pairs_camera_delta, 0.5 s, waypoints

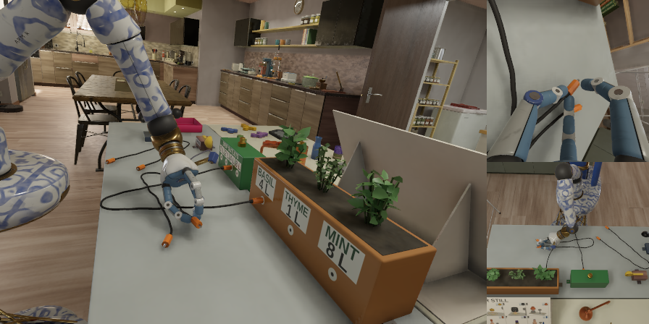R -111 117 634, 38 84 -38, -47 -17 -86, 20, tips 0 -9 146, 27 16 146, -10 9 146. Base. Camera 376, 11 -94 -33

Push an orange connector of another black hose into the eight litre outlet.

position x=-2 y=-78 z=+73 rotation rx=+3.4 ry=-29.0 rz=-10.4 grip=-15 thumb thumb_x=+0 thumb_y=+6 thumb_z=-3 index index_x=+0 index_y=+0 index_z=+0 middle middle_x=+6 middle_y=-8 middle_z=-4 | base forward=+0 left=+0 turn_left=+0.0
